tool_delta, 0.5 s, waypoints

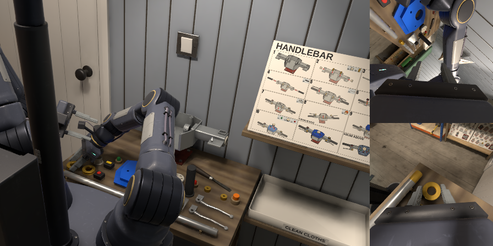R -348 833 1070, -67 72 -20, -28 0 96, 47. L -251 616 976, 95 32 -1, 26 -77 59, 50. Base. Camera 850, 4 50 86, 100 -9 0

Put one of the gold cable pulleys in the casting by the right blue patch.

R517500481500500500490 L500500500500500500500 B499500500
